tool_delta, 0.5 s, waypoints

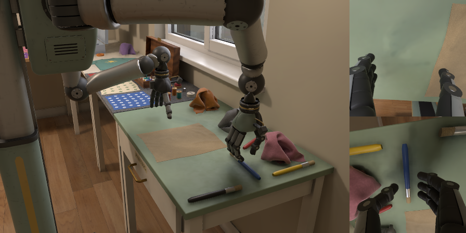R 223 509 901, 0 100 1, -93 1 -37, 39, tips 0 -29 145, 23 28 146, 0 28 146, -23 28 146. L -58 509 1283, 0 100 0, 41 0 -91, 126, tips 0 76 145, 23 -74 147, 0 -74 147, -23 -74 147. Base. Camera 1327, 0 39 92, 100 1 0

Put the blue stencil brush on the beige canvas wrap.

R498497533500500500493t500506500i500496500m500496500r500496500 L500500500500500500500 B500500500
